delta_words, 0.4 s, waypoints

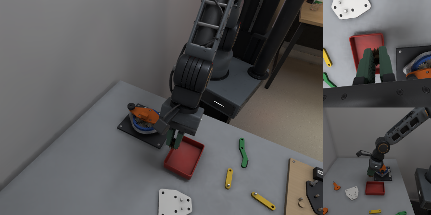R 56 443 292, -14 94 -30, -92 -1 40, 11. Base. Camera 566, 4 74 67, 100 -5 0

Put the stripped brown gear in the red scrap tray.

R right 36 down 42 away 10 ccw 4 close 5 B500500500
